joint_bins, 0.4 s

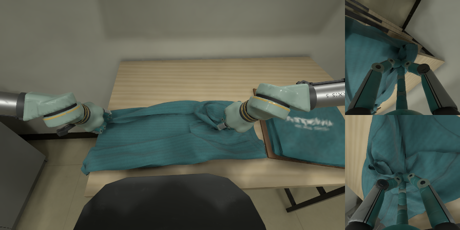R joints 99 54 -116 134 -144 72 69, 450 -206 54, 40 16 -90, -92 3 -40, 0, tips 0 -3 147, 7 3 148, -7 3 148. L joints 104 50 -129 128 -154 68 137, 501 238 42, 52 -5 -85, 44 87 22, 1, tips 0 5 147, 8 -7 146, -7 -8 147. Torso joints 307. Base. Head -3 50. Camera 102 -4 537, 64 -3 -77, -5 -100 0

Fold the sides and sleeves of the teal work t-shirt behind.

129 130 127 131 134 130 125 102 128 128 128 128 128 128 128 128 128 126 137 137 120 161 115 103 83 128 128 128 128 128 128 128 128 128 128 128 128 128 128 128
